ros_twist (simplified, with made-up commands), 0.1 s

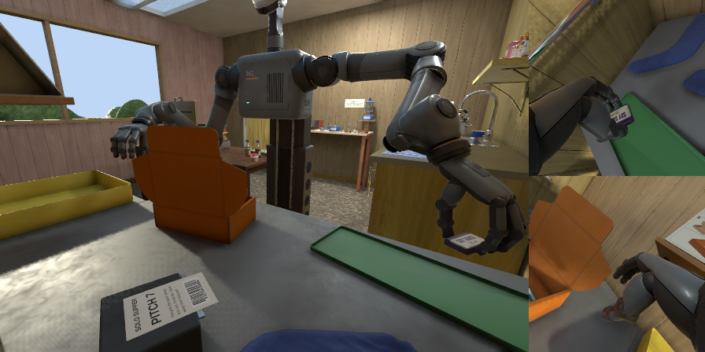R 570 -183 192, 41 29 -87, 71 50 50, 60, tips 17 9 123, 27 85 124, 6 86 125, -16 85 121. L 471 622 127, 2 -1 -100, -47 -88 0, 37, tips 16 -21 124, 26 -72 125, 6 -78 123, -16 -81 121. Base. Camera 966 524 339, -82 -51 -27, -53 85 1

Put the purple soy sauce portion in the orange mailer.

right_twist: {linear: {x: 0.000, y: 0.000, z: 0.000}, angular: {x: 0.00, y: 0.00, z: 0.00}}
right_gripper: {position: 0.060}
right_thumb: {thumb_x: 0.000, thumb_y: 0.000, thumb_z: 0.000}
right_index: {index_x: 0.000, index_y: 0.000, index_z: 0.000}
right_middle: {middle_x: 0.000, middle_y: 0.000, middle_z: 0.000}
right_ring: {ring_x: 0.000, ring_y: 0.000, ring_z: 0.000}
left_twist: {linear: {x: -0.007, y: -0.241, z: 0.001}, angular: {x: 0.00, y: -0.05, z: -0.33}}
left_gripper: {position: 0.023}
left_thumb: {thumb_x: 0.000, thumb_y: 0.000, thumb_z: 0.000}
left_index: {index_x: 0.000, index_y: 0.000, index_z: 0.000}
left_middle: {middle_x: 0.000, middle_y: 0.000, middle_z: 0.000}
left_ring: {ring_x: 0.000, ring_y: 0.000, ring_z: 0.000}
cmd_vel: {linear: {x: 0.000, y: 0.000}, angular: {z: 0.00}}
